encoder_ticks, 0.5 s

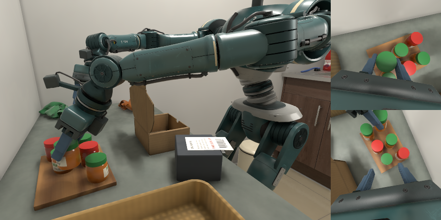R joints 89 14 -93 56 -82 60 -41, 649 -25 152, 27 37 -89, 96 -21 20, 67. L joints 83 23 -94 52 -91 46 0, 711 146 104, 49 -28 -82, -50 -87 0, 49. Torso joints 384. Base. Camera 663 604 313, -38 -88 -29, -92 40 -1
3063,2209,986,2682,1117,2733,1586,67,2995,2313,976,2645,1016,2573,2043,49,384,0,0,2048

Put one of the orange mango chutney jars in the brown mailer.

2967,2127,1009,2522,1133,2612,1747,64,3100,2550,922,3101,844,2638,2399,38,384,0,0,2048
